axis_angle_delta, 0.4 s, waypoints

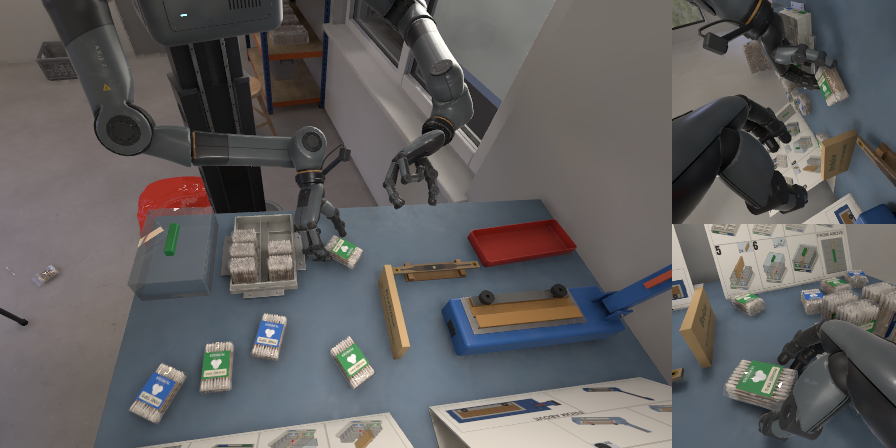R 540 34 24, 57 30 -76, 47 -88 1, 60, tips 17 8 124, 27 85 125, 6 85 124, -13 40 66. L 601 178 153, 82 -38 -43, 43 90 1, 52, tips 17 -12 124, 27 -81 125, 6 -81 125, -13 -40 67. Camera 869 -224 617, -49 39 -78, 53 84 8

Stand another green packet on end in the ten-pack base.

right position: 0.1 -0.1 0.0; rotation: 0.46 0.87 -0.16 0.1; gripper: 5.0; thumb: 0.0 0.5 0.0; index: -0.1 -0.5 0.0; middle: 0.0 -0.5 0.0; ring: 0.0 0.0 0.0
left position: 0.0 0.0 0.0; gripper: 5.3; thumb: 0.0 0.0 0.0; index: 0.0 0.0 0.0; middle: 0.0 0.0 0.0; ring: 0.0 0.0 0.0
